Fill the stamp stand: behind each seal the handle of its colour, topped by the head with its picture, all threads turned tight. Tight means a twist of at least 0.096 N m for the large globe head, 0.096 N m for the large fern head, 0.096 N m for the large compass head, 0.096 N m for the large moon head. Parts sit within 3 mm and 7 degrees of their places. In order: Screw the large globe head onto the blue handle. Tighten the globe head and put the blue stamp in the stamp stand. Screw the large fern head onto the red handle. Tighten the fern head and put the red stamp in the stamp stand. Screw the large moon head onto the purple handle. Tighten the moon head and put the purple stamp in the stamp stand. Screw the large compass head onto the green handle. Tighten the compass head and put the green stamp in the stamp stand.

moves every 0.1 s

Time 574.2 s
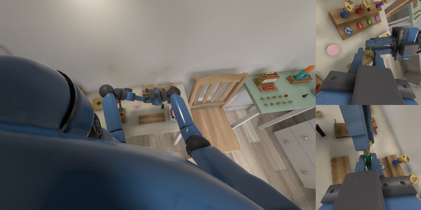C562 R478687360424562519500471596019e541636273 L473679359569569521566451443029e455651270

L500500499540541513500
L500500499540540513500
L500500500541540513500
L500500500541540514500
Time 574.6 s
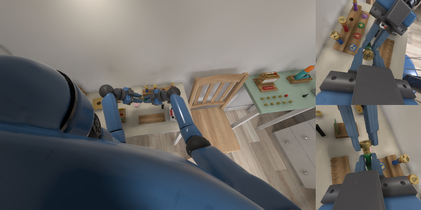C562 R478687360424562519500471596019e541635273 L473679358570569521527502404029e455651270

L500500500541540514500
L500500499541541513500
L500500499532532510500
L500500500515515505500
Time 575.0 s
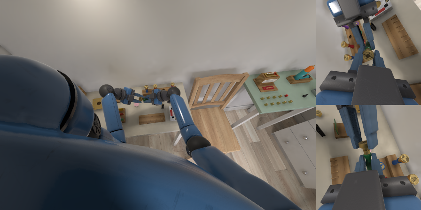C562 R478686361424563519500471596019e541635273 L473679358569569521462559429029e455651270

L500500500504503501500
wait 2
L500500500500500500510
L500500500500500500508
hold
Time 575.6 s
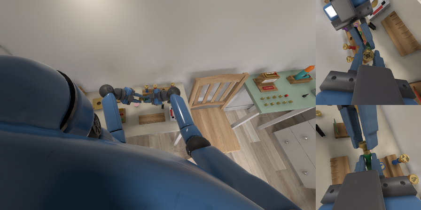C562 R478687361424563519500471596019e541635273 L473679359569569521459561433029e455651270

hold
hold
hold
L500499500491491497500
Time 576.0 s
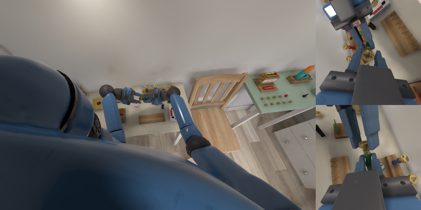C562 R478686361424562519501471596019e541635273 L473680359569569521459561432037e455651270

L500499500475474492500
L500500500463463488500
L501500499460460487500
L500500500460459488500
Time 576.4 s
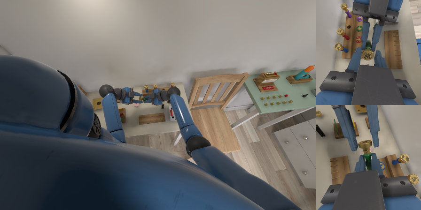C562 R478686361424562519501471596019e541635273 L473680359569569521508522403037e455651270

L500500500459459488500
L500500500459459487500
L500500500460459487500
L500500500460459487500
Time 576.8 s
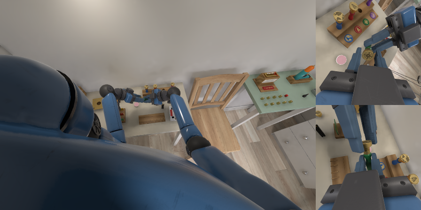C562 R478686361424562519501471596019e541635273 L473680359569570521561460432037e455651270

L500500500459459487500
L500499500460459487500
L500499500460459487500
L500500499460459487500
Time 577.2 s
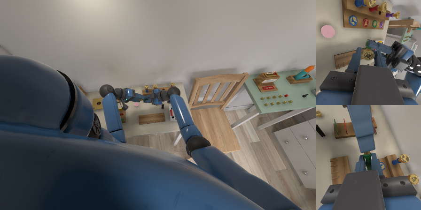C562 R478686361424562519501471596019e541635273 L473680359569570521569428512037e455651270

L500500499460459487500
L500500500460459487500
L500500500459459487500
L500499500459459487500
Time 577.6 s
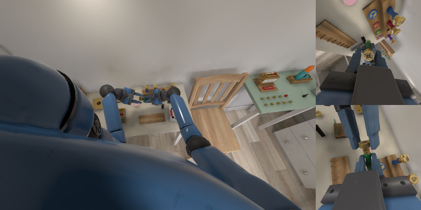C562 R478686361424562519501471596019e541635273 L473680359569570521524451584037e455651270

L500499500460459487500
L500500500460459487500
L500500499460459487500
L500499499460459487500
